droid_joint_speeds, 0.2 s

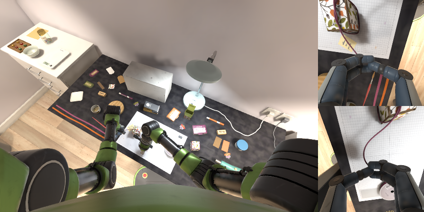R joints -45 1 78 35 -89 69, 303 78 67, 8 0 -100, 88 -48 7, 0, tips 0 -3 128, 12 2 131, -12 2 130. L joints 6 0 79 -17 -110 -36, 390 268 62, 3 -10 -99, -89 46 -8, 0, tips 0 3 128, 12 -2 130, -12 -2 131. Torso joints 778. Base. Head 0 62. Camera 97 1 1015, 47 0 -88, 0 -100 0

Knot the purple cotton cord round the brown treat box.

[-0.14, 0.10, -0.26, -0.01, 0.17, 0.03, 1.00, 0.000, 0.000, 0.000, 0.000, 0.000, 0.000, 0.000, 0.000, 0.000, 0.03, -0.12, -0.05, 0.03, 0.21, 0.18, 1.00, 0.000, 0.000, 0.000, 0.000, 0.000, 0.000, 0.000, 0.000, 0.000, 0.000, 0.000, 0.000, 0.00, 0.00, 0.00]
